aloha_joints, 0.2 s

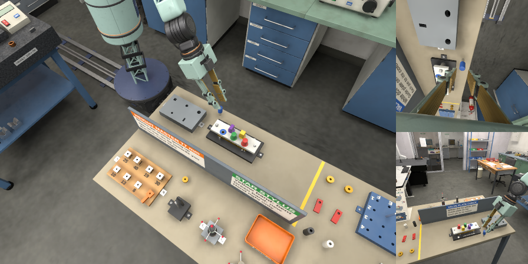R joints 72 53 90 46 14 -65, 402 -943 106, 31 -36 -88, 76 65 0, 38. Torso joints 222. Base. Camera 204 -1533 930, 7 49 -87, 96 -26 -6
[1.255, 0.926, 1.578, 0.811, 0.250, -1.141, 0.21, 0.222, 0.000, 0.000, 0.000]

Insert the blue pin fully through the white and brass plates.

[1.255, 0.939, 1.572, 0.831, 0.245, -1.160, 0.21, 0.222, 0.000, 0.000, 0.000]
